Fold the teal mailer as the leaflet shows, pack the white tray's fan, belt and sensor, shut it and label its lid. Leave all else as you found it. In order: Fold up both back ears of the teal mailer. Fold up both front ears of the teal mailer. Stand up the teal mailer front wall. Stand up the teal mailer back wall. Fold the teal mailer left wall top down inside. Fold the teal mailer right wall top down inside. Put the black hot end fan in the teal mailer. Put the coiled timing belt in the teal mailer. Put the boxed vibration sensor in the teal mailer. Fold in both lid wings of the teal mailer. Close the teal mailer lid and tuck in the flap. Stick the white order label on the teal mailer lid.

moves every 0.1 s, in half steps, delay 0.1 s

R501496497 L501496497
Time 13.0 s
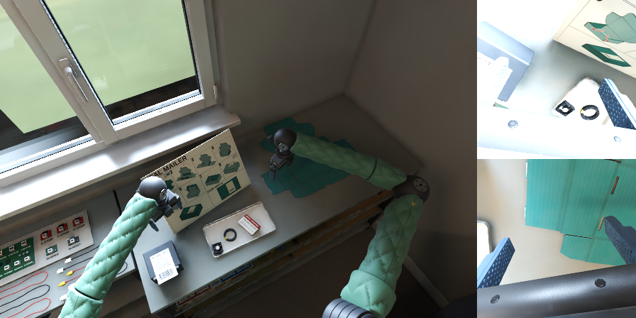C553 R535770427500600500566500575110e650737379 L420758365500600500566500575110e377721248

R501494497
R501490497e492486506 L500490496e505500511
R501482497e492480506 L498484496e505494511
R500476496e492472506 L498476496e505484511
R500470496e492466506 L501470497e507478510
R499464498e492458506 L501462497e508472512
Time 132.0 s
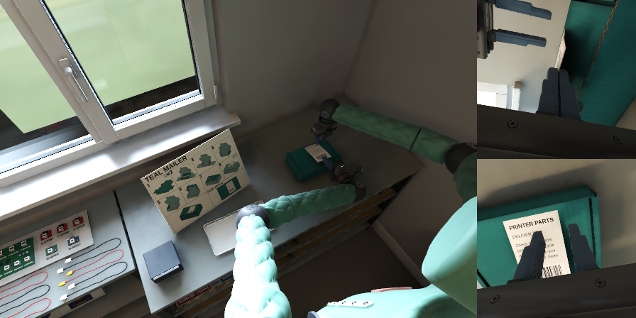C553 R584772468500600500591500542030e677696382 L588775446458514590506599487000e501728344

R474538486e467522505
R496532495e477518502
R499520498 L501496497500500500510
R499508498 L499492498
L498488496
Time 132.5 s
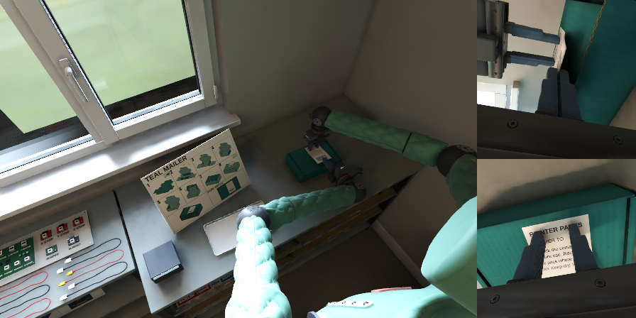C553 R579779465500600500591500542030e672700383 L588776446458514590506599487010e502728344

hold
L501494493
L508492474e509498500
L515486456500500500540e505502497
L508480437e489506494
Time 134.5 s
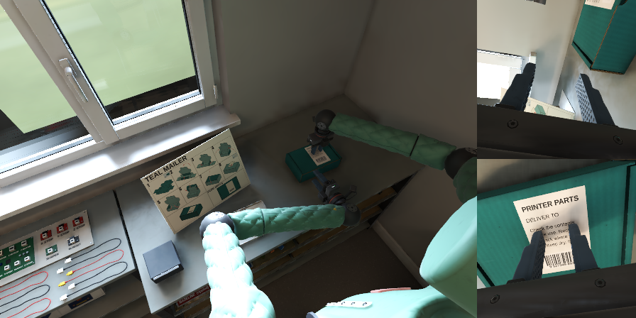C553 R582777459500600500591500542030e679700380 L569761414458514590506599487050e472728339

R515512462
R505524482e493510499
R498520496
R498502501
R498490501
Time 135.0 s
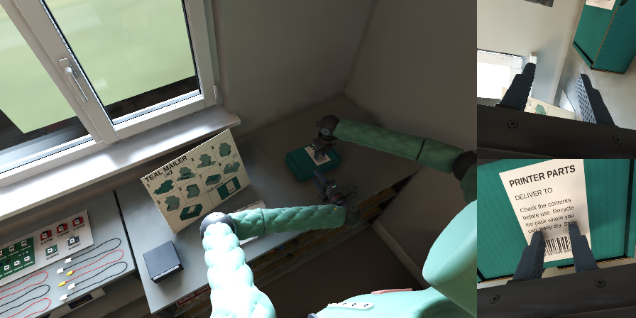C553 R585780453500600500591500542030e683700377 L570761414458514590506599487050e471728339

R502476495
R510476475
R518488454
R514512460
R506524484
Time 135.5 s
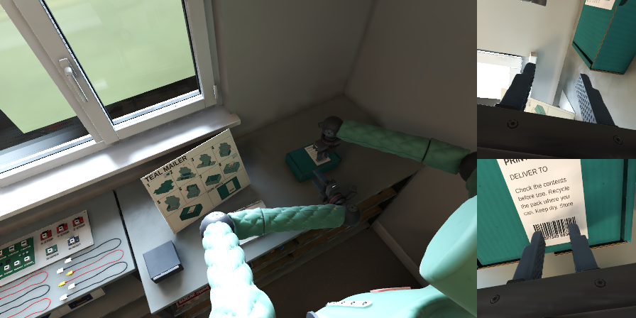C553 R587777447500600500591500542030e688699375 L570761414458514590506599487050e472728339

R496520497
hold
hold
hold
hold
R499480498
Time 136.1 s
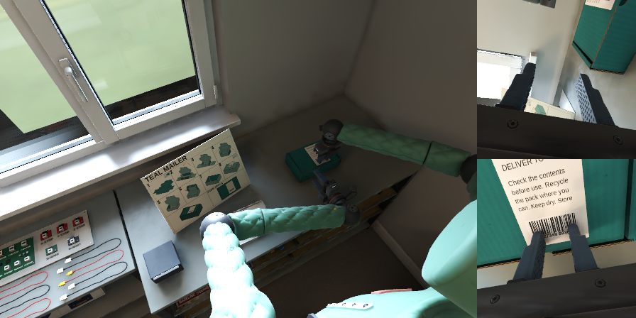C553 R587780447500600500591500542029e688700374 L570761414458514590506599487050e472728339

R502452499500500500521
R519424509e514468507
R541416516e522458505
R563422526
R578436534
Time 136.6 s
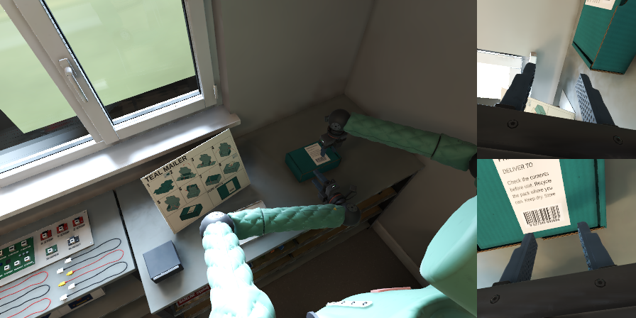C553 R593766449500600500591500542050e693694374 L569761414458514590506599487050e472728339

R586444537
R581448537
R565456529
R548466522
R521482508
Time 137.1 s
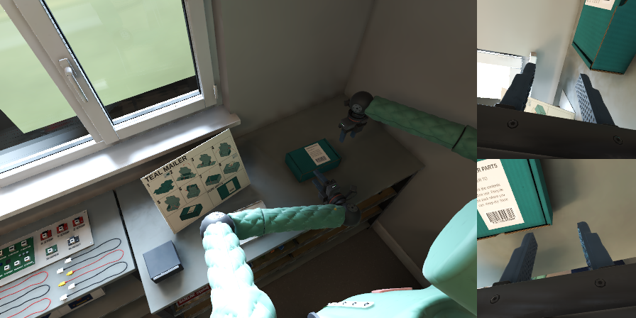C553 R612753459500600500591500542050e703685371 L570761414458514590506599487050e471728338

R507492501
hold
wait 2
R498496496
R496496495
R494496496
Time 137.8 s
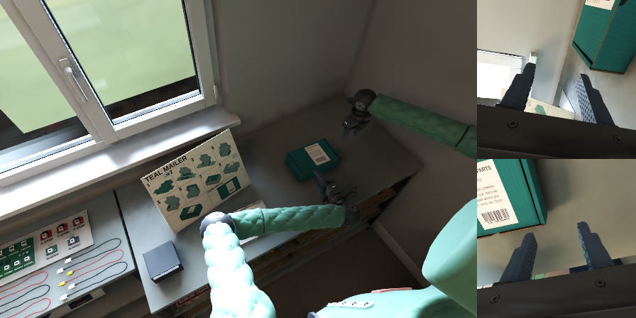C553 R615752460500600500591500542050e704684370 L570761414458514590506599487050e471728338

hold
hold
hold
hold
hold
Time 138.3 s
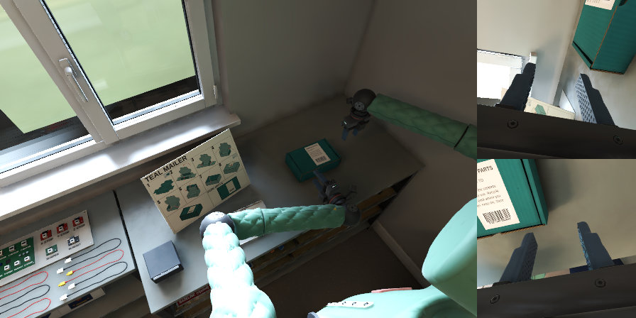C553 R614752460500600500591500542050e703685370 L569761414458514590506599487050e471728338

hold
hold
hold
hold
hold
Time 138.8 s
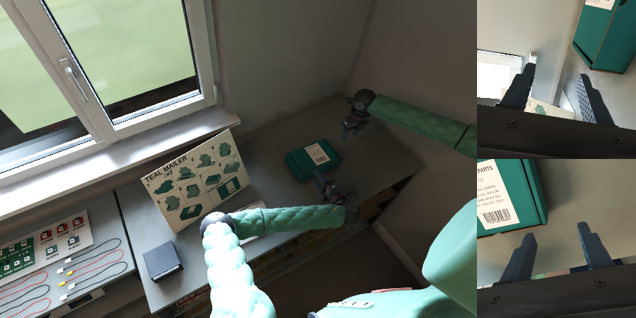C553 R614752460500600500591500542050e703685370 L569761414458514590506599487050e471728338

done
